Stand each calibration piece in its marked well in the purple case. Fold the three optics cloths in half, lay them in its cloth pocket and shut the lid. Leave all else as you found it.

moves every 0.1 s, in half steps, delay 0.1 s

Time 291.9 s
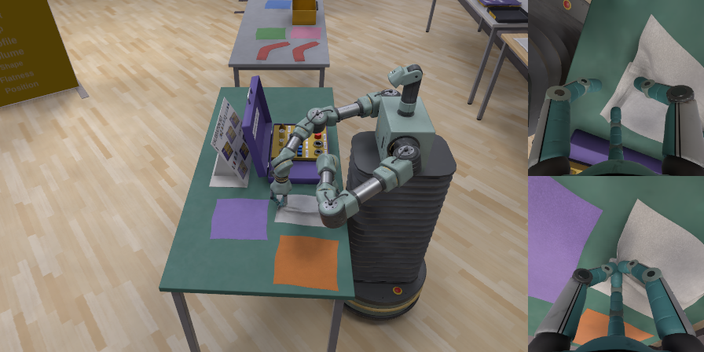C542 R513835577496600500600504493001t500494647i509506647m494505645e557758632 L566832573506600499444503417064t500541647i534481646m465480647e561773504

L494492500
L498494500500500502500
L500496500
hold
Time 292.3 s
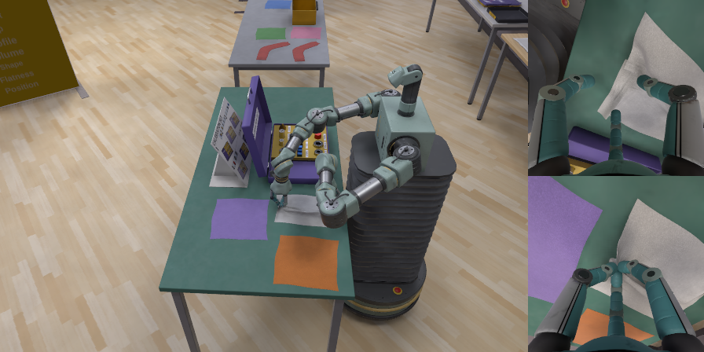C542 R513835577496600500600504493001t500494647i509506647m494505645e557758632 L565832573505600500444503417070t500543647i537479647m463478647e561773503

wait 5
L502498500500508500500t500491500i493504500m507505500
L502498500500518500500t500488500i489506500m510506500
L502498500500530502500t500487500i489506500m511506500
L502496500502538502500t500494500i494503500m506503500
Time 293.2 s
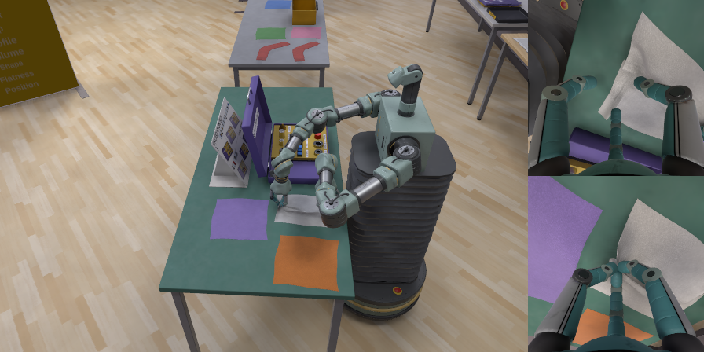C542 R513835577496600500600504493001t500494647i509506647m494505645e557758632 L565832572505600500439503421052t500533647i530483647m470483647e561772503

L502496500502542502500t500495500i495503500m505503500
L502496498500544502500t500496499i495503499m505503499
L502496498500544502500t500487496i485509494m515509494
L502496500500544502500t500499500i499501500m501501500
